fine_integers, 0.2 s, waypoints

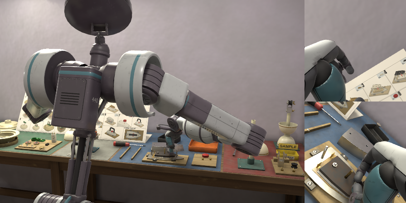R 635 -117 38, -2 0 -100, 91 41 -1, 0, tips 24 46 133, 27 71 136, 9 55 90. L 845 300 343, 36 4 -93, -93 -10 -36, 39, tips 22 -17 145, 22 -99 147, 9 -54 92. Base. Camera -988 -625 677, 92 35 -20, 35 -93 0
63525,-11666,3825,-17034,-26227,133,0,2410,4644,13278,2747,7148,13597,880,5457,9023,84454,30050,34334,-21148,18964,-3504,3875,2191,-1737,14506,2192,-9907,14663,877,-5399,9249,0,0,0

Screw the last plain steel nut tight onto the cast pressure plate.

63465,-11646,3767,-22253,-22146,80,0,2465,4987,13120,2842,6473,13318,879,5458,8841,84490,30088,34277,-21153,18961,-3495,3929,2232,-1761,14559,2153,-9847,14688,878,-5423,9239,-11,-3,-1
